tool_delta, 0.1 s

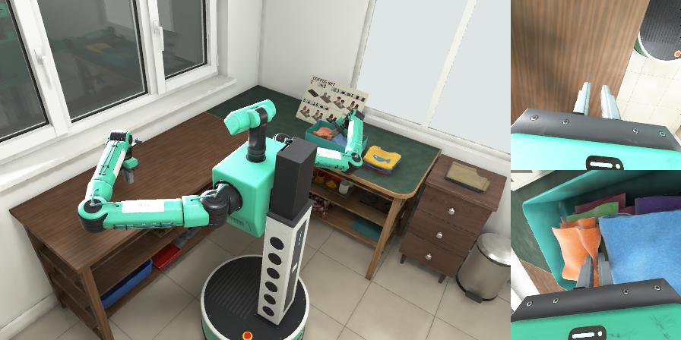R 527 1133 1918, -47 81 34, 66 58 -48, 8. L -505 1019 1266, 0 100 0, 80 0 -59, 18. Base. Camera 1963, 3 60 80, 100 -5 0

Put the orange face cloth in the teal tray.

R500500500500500500501 L500500500500500500500 B500500500
